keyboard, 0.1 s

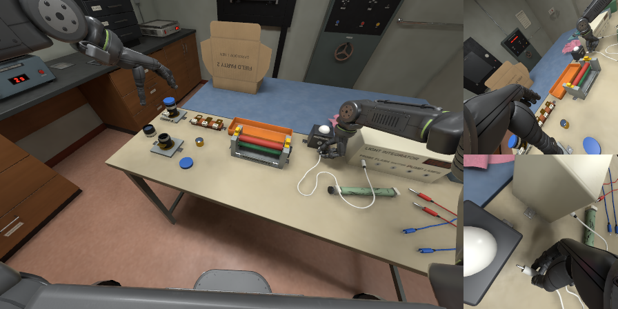R 376 478 431, -53 82 21, 69 56 -46, 5, tips 10 28 105, 21 45 106, 5 46 105, -8 35 47, -18 35 43. L -197 205 402, 8 100 4, -65 8 -76, 81, tips 13 10 103, 18 -89 104, 3 -90 105, -11 -90 102, -24 -88 86. Base. Camera 521, 0 75 66, 100 0 0

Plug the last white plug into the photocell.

R> d2 w4 x5
